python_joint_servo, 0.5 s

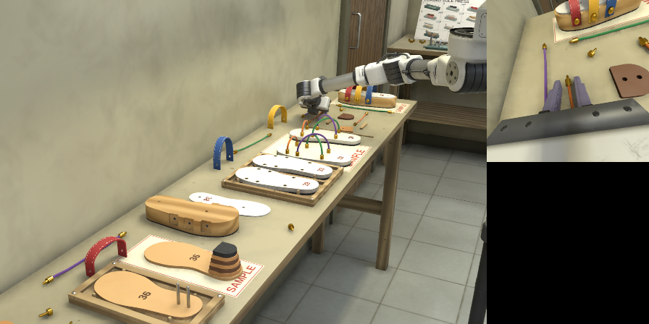R joints 53 81 -110 50 -144 77 107, 815 -503 15, 0 -84 -54, -100 1 -2, 24. Torso joints 668. Base. Camera 106 1571 659, 42 -83 -37, -89 -45 0
arm.servo_j([0.929, 1.416, -1.916, 0.873, -2.509, 1.336, 1.874])
arm.gripper.move(0.024)
torso.move(0.668)
base.move(0.000, 0.000, 0.000)

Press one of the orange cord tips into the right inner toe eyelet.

arm.servo_j([0.918, 1.411, -1.914, 0.849, -2.504, 1.341, 1.875])
arm.gripper.move(0.000)
